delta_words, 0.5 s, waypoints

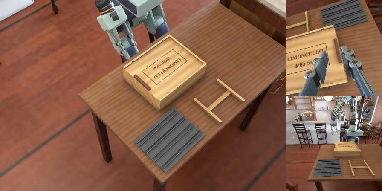R -47 1047 871, 45 75 -47, -73 2 -68, 32. Base. Camera 1287, 0 85 53, 100 -1 0

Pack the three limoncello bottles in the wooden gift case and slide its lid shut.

R left 25 up 52 away 25 tipaway 0 B500500500
